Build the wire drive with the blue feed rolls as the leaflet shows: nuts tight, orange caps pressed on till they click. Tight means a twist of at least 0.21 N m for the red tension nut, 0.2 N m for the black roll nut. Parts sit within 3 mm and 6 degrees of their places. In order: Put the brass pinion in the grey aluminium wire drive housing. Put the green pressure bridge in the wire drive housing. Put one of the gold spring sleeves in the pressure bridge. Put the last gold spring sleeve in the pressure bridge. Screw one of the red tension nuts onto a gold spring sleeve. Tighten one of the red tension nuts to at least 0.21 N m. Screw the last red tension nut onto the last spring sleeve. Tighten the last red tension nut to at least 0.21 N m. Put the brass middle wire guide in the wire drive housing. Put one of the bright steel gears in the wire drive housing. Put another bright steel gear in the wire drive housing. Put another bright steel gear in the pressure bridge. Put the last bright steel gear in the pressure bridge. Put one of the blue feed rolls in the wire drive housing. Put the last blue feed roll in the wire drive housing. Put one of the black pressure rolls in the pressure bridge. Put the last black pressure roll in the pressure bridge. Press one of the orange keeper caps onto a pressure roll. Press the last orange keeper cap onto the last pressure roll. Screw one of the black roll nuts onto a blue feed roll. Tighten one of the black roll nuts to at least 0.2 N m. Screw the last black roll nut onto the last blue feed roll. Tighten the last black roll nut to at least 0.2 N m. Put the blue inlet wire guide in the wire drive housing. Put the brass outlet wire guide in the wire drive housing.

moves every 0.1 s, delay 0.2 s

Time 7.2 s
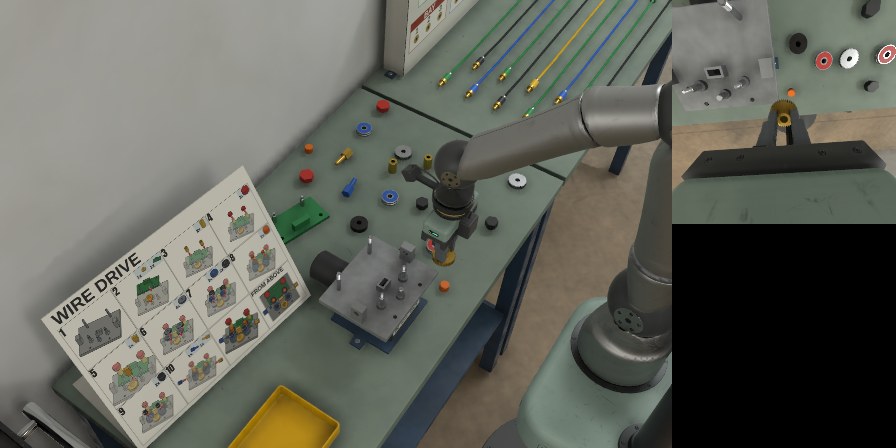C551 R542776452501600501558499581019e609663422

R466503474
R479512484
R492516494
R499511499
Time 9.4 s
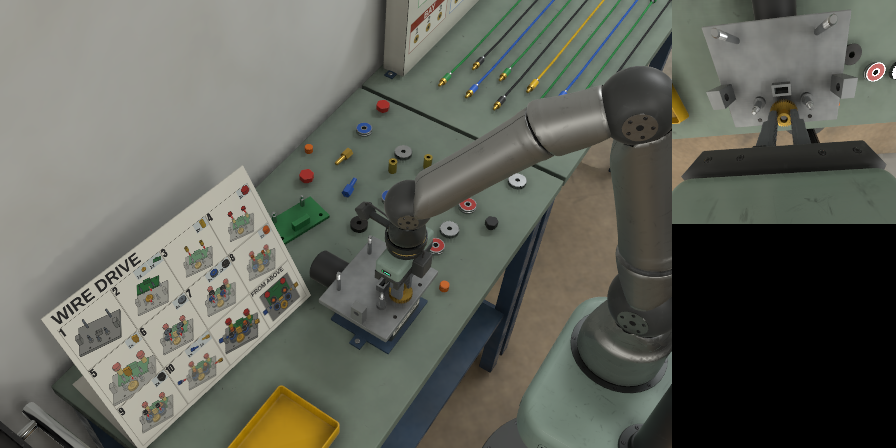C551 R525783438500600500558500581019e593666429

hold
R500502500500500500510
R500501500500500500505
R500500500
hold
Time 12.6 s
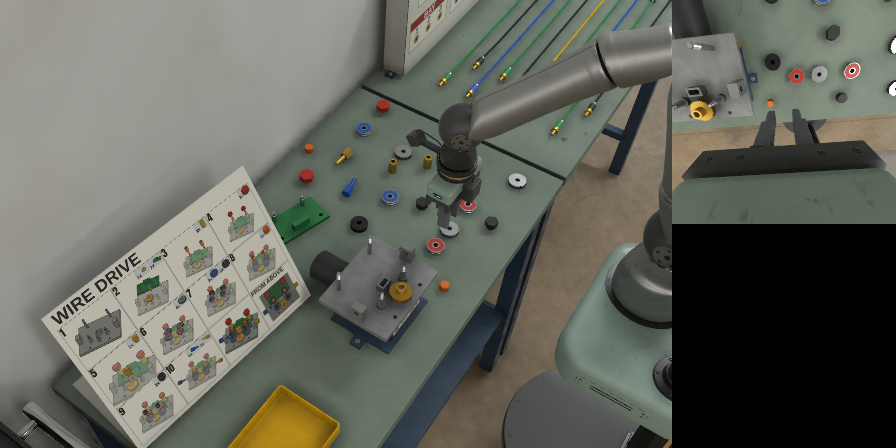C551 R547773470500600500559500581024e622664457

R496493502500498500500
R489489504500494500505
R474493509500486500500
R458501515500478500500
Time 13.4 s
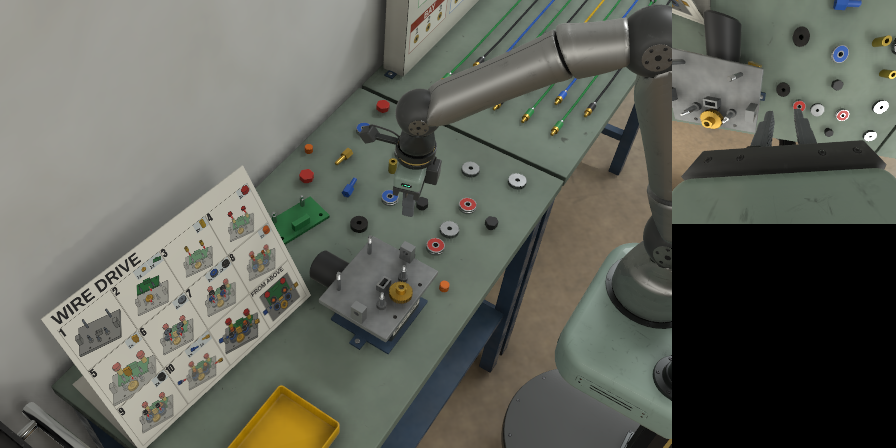C551 R528771477500600500526500597029e610670466

R449518517500473501500
R449520517500473501500
R449522518501473501500
R450524517501474501500
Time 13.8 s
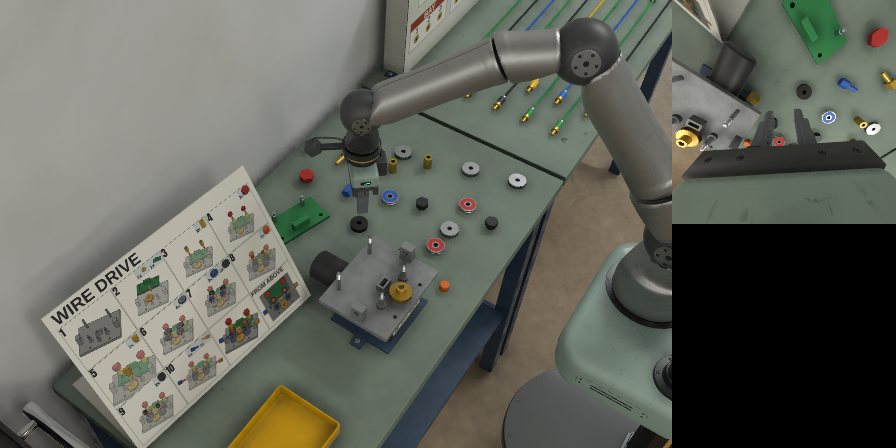C551 R505779485501600499484501599029e591683478

R453525516500475501500
R458527514500477501500
R471526511500485501500
R484521505501492500500
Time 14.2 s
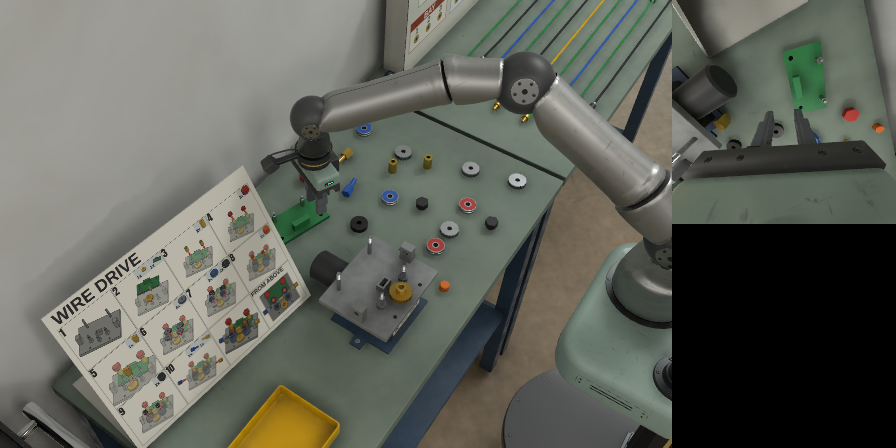C551 R484789493500600500447501585029e573704485

R494511502
R498504500500499501500
hold
hold
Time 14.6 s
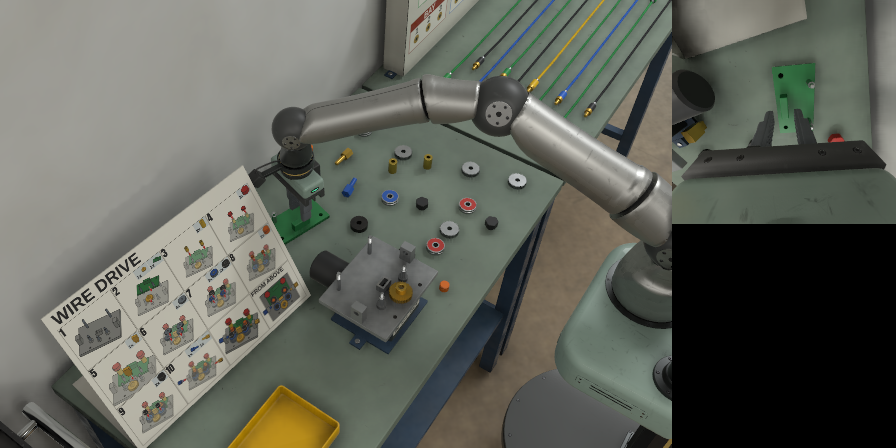C551 R478797495501600500438500579029e565717485

hold
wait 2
R499499499
hold
hold
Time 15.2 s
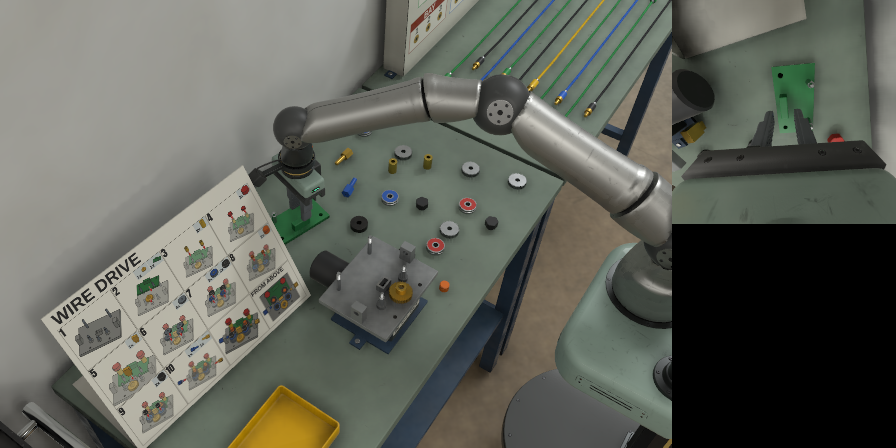C551 R478797495500600500438500579029e565716485

hold
R500508500
R500516500
R501520500
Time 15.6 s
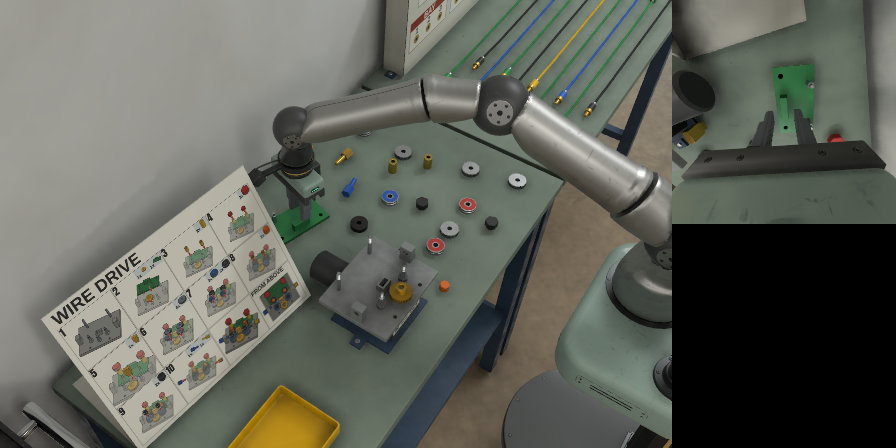C551 R478797495500600500438500579029e565717485

R501519500
R500515501
R500509500
R500504500
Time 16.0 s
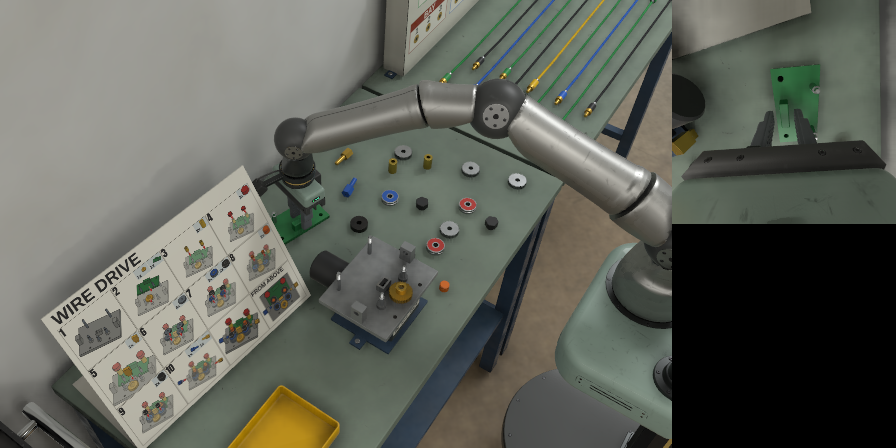C551 R478804495500600500438500579029e564719486

hold
hold
R500500500500500500472
hold
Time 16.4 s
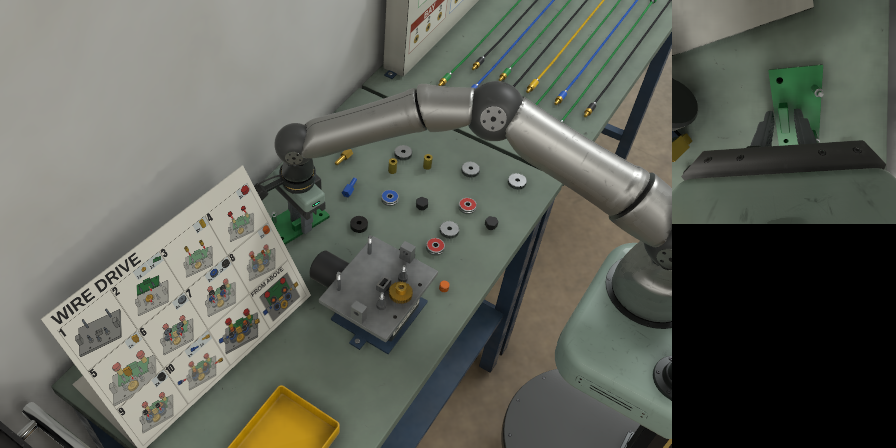C551 R478807495500600500438500579029e564721486

hold
hold
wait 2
R500488499
R501476498500502500500
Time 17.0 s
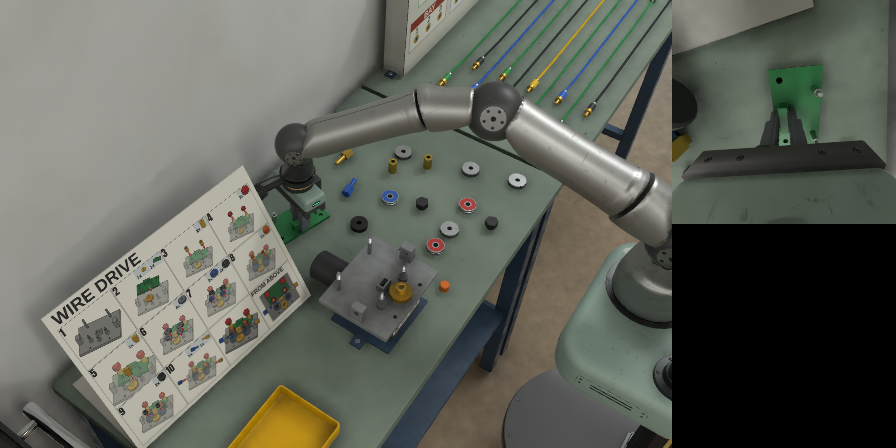C551 R478807495500600500438500579013e564721486

R503463495500511500500e508481497
R506456490500520500500e511474493
R510457486500529500500e512470488
R512464481500535500500e513470485
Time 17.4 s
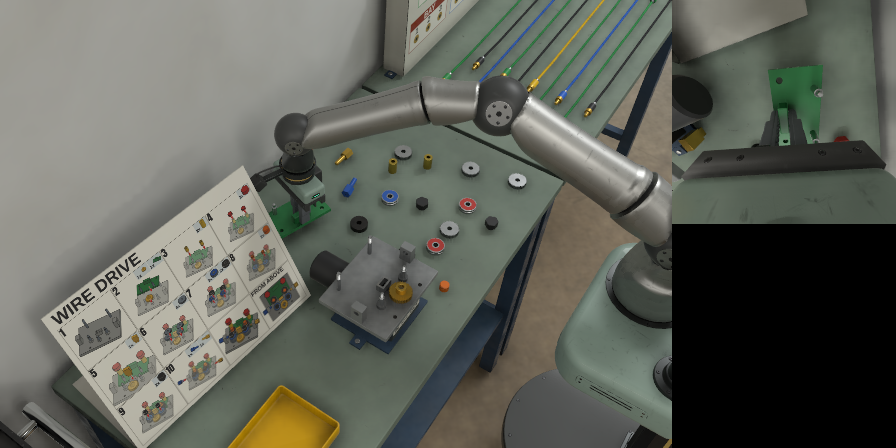C551 R478798494500600500444500583013e566716485

R513471480500539499500e513472484
R514475479500541499500e512474483
R514479478500542500500
R514481478500543500500
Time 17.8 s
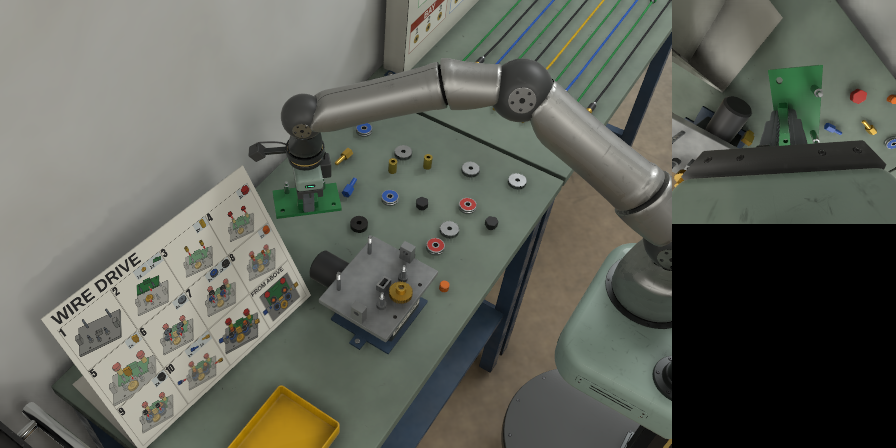C551 R483781486500600500492500600013e571702479

R514483477500543500500
R514485477500544500500
R515487477500544500500
R515489477500544500500
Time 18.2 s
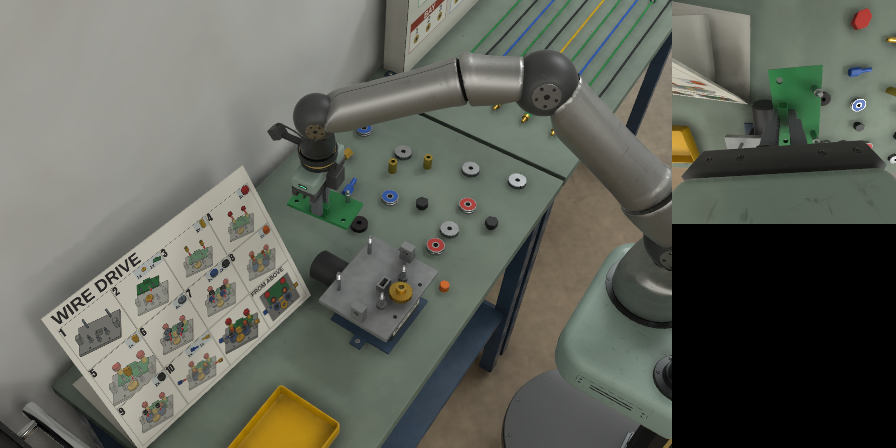C551 R489773476500600500555500584013e577692470

R515491477500545500500
R515493477500545500500
R515495477500545500500
R514497477500545500500
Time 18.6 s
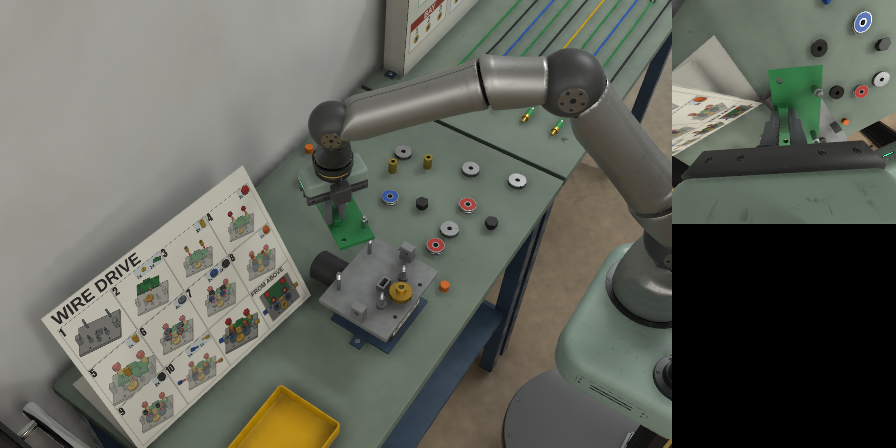C551 R496768466500600500595500530013e583684461

R514501478500543500500
R512506481500538500500
R508511488500525499500
R504514495499511500500
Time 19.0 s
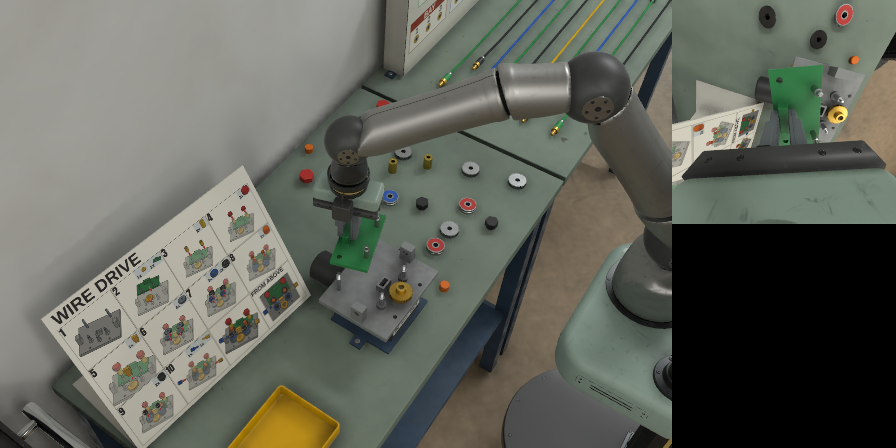C551 R502767456500600500593500463013e588679452

R501510499
R501503500500501500500
hold
hold
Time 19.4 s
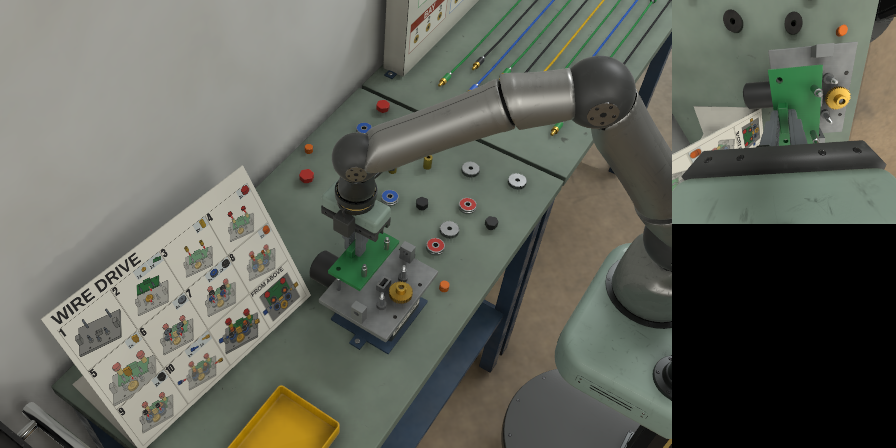C551 R505772453500600500582500442013e588678450

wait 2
R500501500
R500503500
R500504500
R500504500
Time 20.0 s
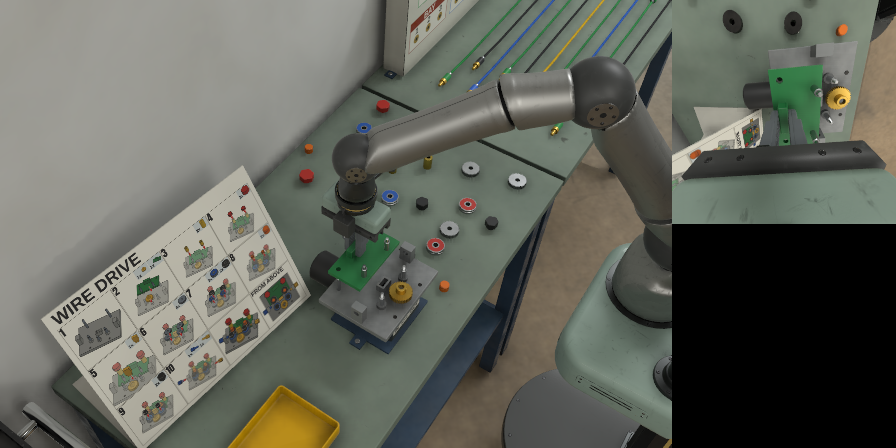C551 R505773452500600500581500442013e588679449

R500504500
R500504500
R500505500
R500505500
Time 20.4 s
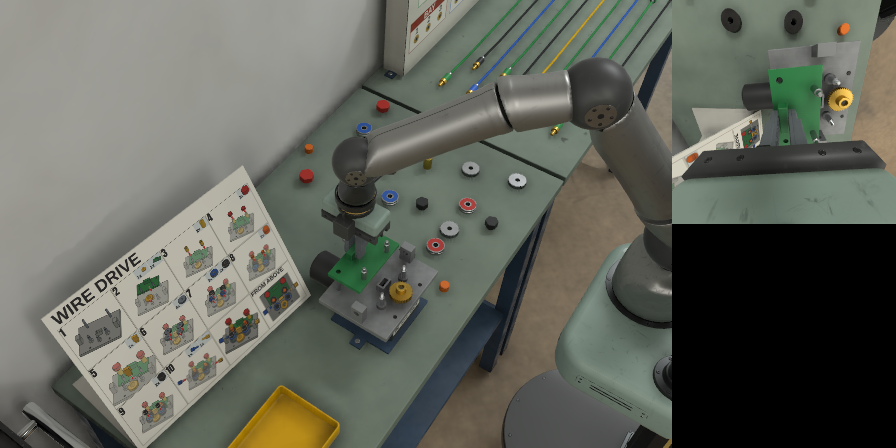C551 R505774452500600500581500442013e587679450

R499504500
R499503500e498502504
R500502500
R500501500
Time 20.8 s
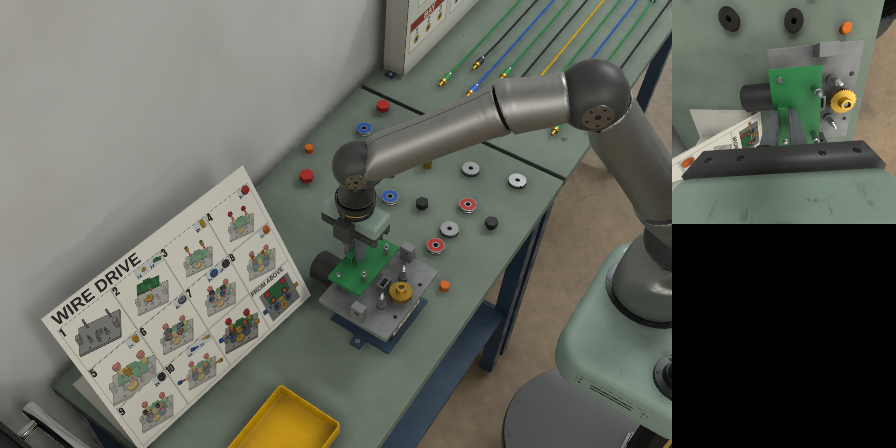C551 R505777452500600500581500442013e586680449

R500500499
hold
R501500500
hold
R500500501
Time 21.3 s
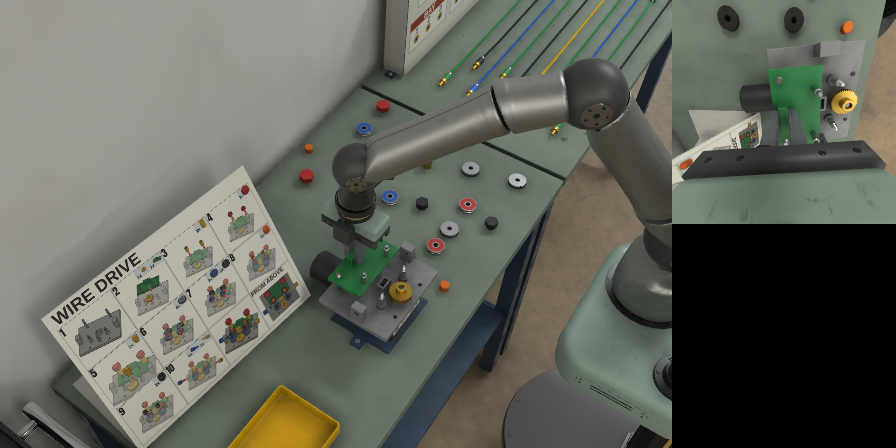C551 R505777452500600500581500442013e586680450

hold
R499500500
R499500499
hold
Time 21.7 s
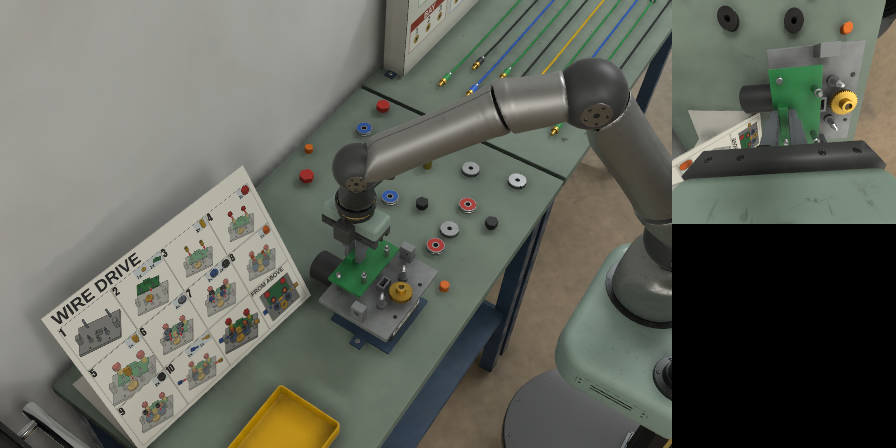C551 R505778453500600500581500442013e586680451

R500502500
R500504500
R500505500
R500504500
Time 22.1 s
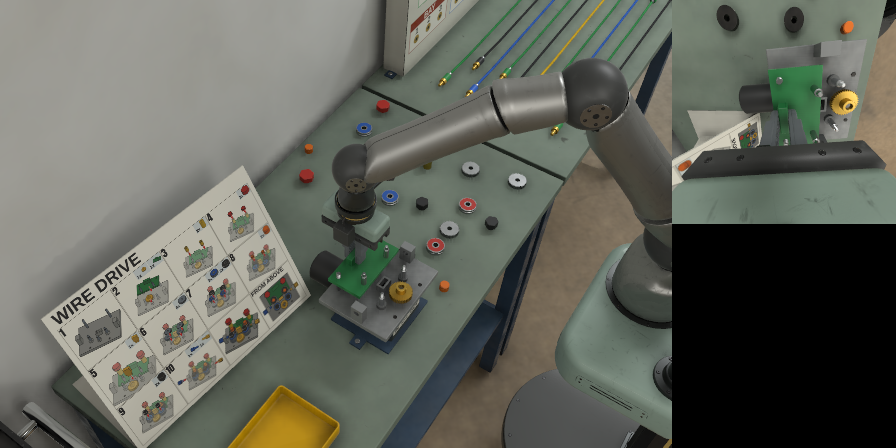C551 R505778452500600500581500442013e586680450

R500504500
R500505500
R500505500
R500505500
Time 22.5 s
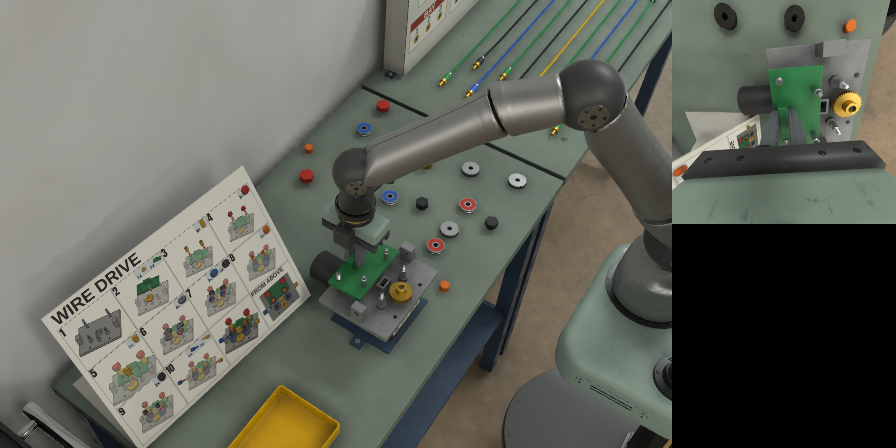C551 R505780452500600500581500442013e585681451

R500505500
R500505500
R500504500
R500504500
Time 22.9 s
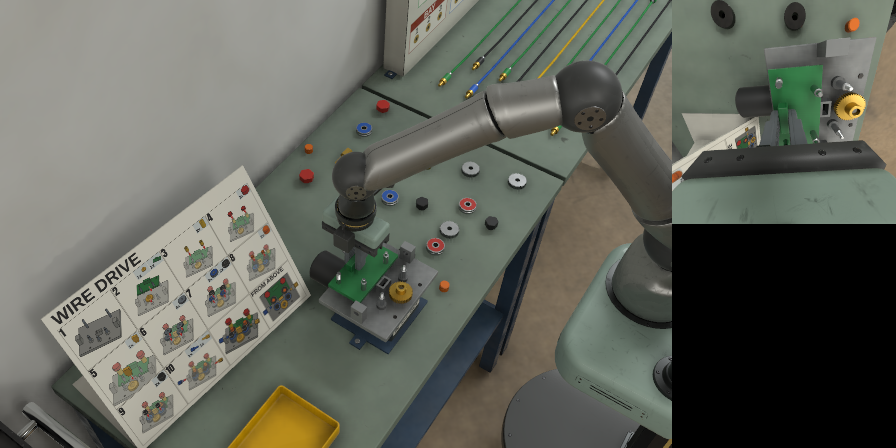C551 R505783452500600500581500442013e584681451

R500505500
R500505500
R500504500
R500504500
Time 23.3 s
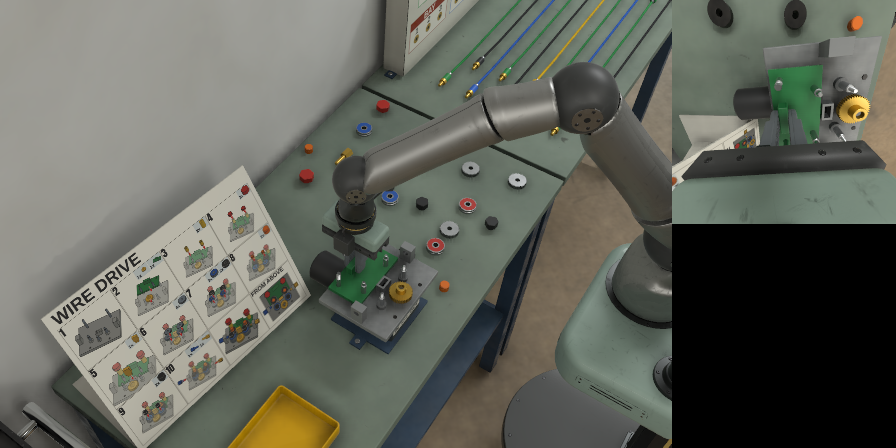C551 R505785452500600500581500442013e584682451

hold
hold
R500502500500500500510
R500501500500500500505
R500500500
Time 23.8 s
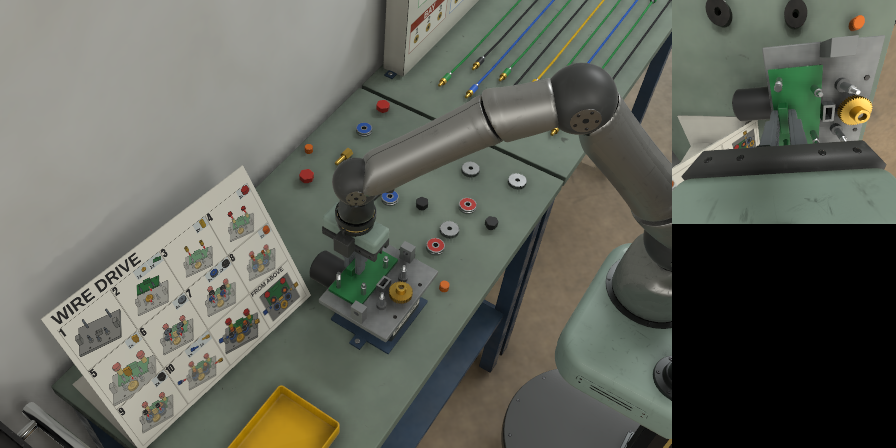C551 R505786452500600500581500442013e583682451

hold
hold
hold
hold
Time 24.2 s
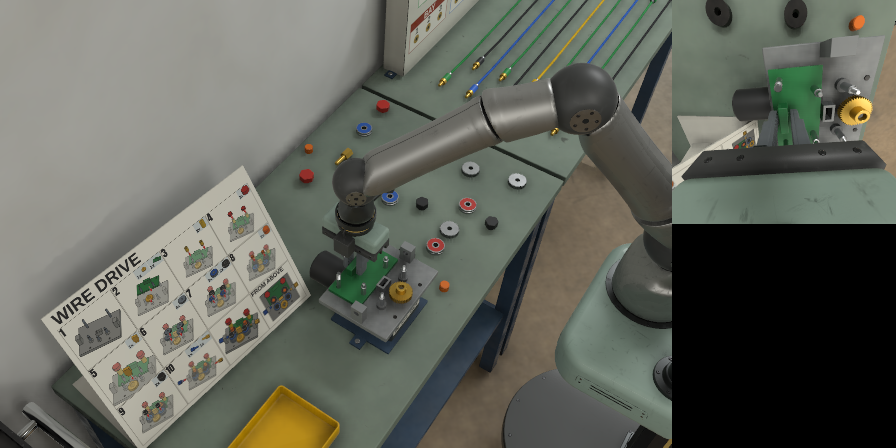C551 R505786452500600500581500442018e583682451

hold
R500488500
R500475501
R502471508500499500500
R505476519500498500516
R509485538500497500500
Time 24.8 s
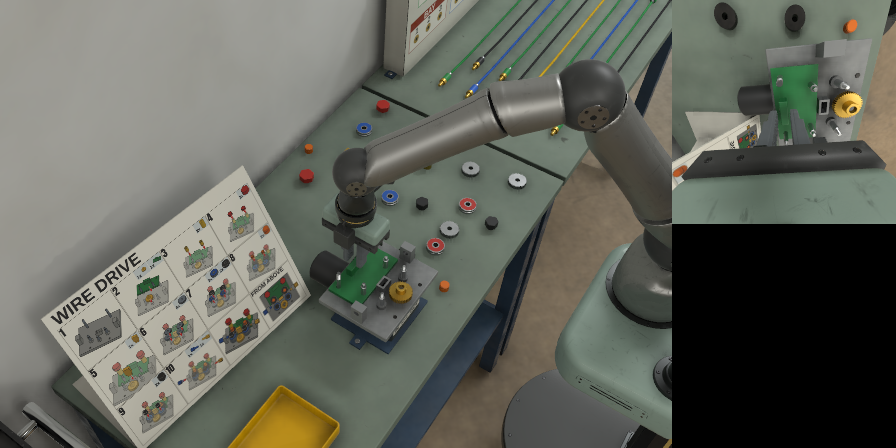C551 R505779453500600500582500442018e585681450

R514494554500495500500
R516501561500494500500
R516506561500495499500
R515510561500495499500
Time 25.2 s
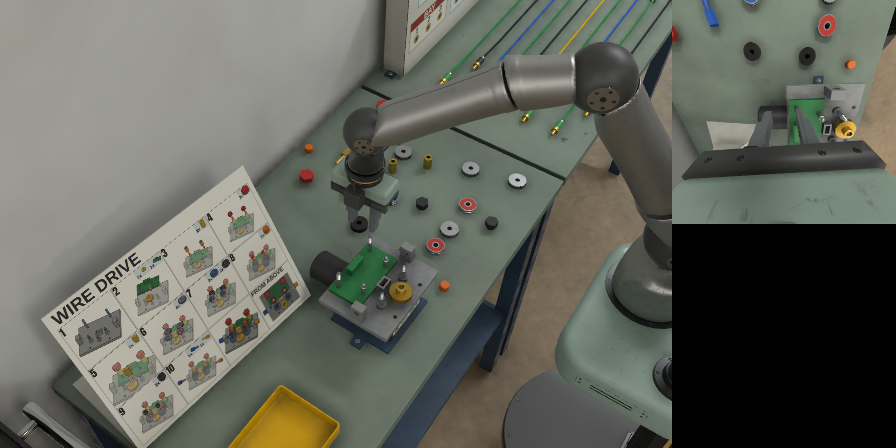C551 R510773472499600500585500447034e591677456

R515513560500495500500
R516514559500495500500
R515516559500494500500
R515520558501495500500
